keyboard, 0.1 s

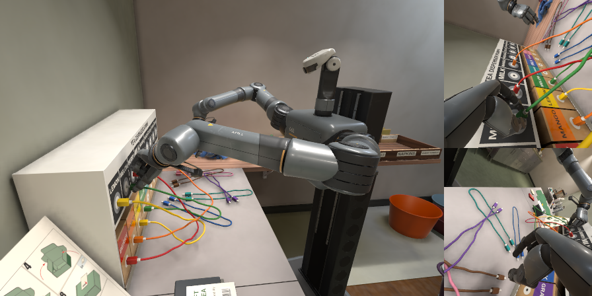R -130 398 1070, -37 93 0, 28 11 -95, 12, tips 17 26 124, 25 67 125, 6 43 74, -13 40 67. L -237 314 584, -61 79 -8, 33 16 -93, 3, tips 17 -33 123, 25 -59 124, 6 -45 64, -14 -43 56. Base. Camera 567, 0 33 94, 100 -1 0

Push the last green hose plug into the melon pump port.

L> a1 r2 x3
